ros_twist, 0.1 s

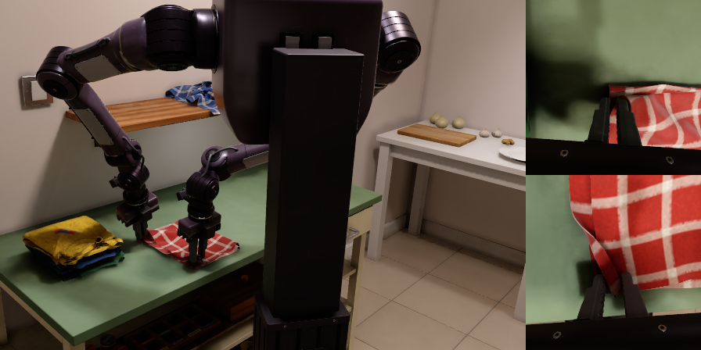R 324 147 809, 13 5 -99, 54 -84 3, 19. L 479 289 813, 31 -7 -95, 51 -83 23, 8. Base. Camera -954 312 1492, 91 -24 -33, -24 -97 4

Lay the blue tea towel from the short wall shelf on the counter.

right_twist: {linear: {x: -0.025, y: 0.042, z: 0.010}, angular: {x: 0.16, y: 0.10, z: 0.04}}
right_gripper: {position: 0.020}
left_twist: {linear: {x: -0.022, y: 0.030, z: 0.012}, angular: {x: -0.01, y: 0.03, z: 0.01}}
left_gripper: {position: 0.017}
cmd_vel: {linear: {x: 0.000, y: 0.000}, angular: {z: 0.00}}
